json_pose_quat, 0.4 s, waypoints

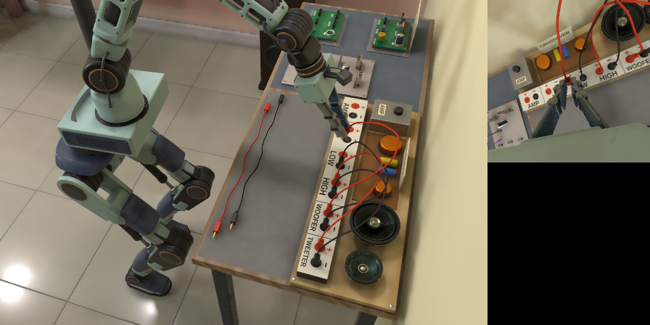R 634 -37 989, 44 -1 -90, -20 -98 -9, 11. Base. Camera 630 -831 1801, -19 61 -77, 97 24 -5
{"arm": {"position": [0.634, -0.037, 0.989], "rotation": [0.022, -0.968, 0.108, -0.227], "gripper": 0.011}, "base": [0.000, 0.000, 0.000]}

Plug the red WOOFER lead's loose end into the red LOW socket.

{"arm": {"position": [0.636, -0.033, 0.947], "rotation": [-0.013, -0.943, 0.042, -0.329], "gripper": 0.000}}
